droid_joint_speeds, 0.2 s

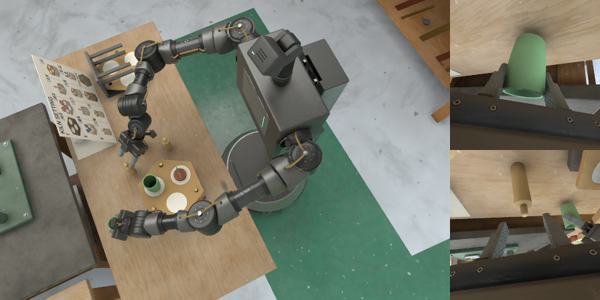R joints 74 21 -74 89 -65 -38 117, 666 -72 150, 56 25 -79, -42 91 0, 58. L joints 80 12 -103 38 -34 9 88, 803 149 71, 50 -35 -79, 58 82 0, 55. Torso joints 752. Base. Camera 420 487 1495, -11 -31 -94, -93 37 -2

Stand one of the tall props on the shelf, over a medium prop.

[0.03, 0.00, -0.02, 0.00, -0.01, 0.02, 0.03, 0.47, 0.45, 0.20, -0.19, 0.55, -0.15, 0.04, 0.32, 0.59, -0.011, 0.000, 0.000, 0.00]
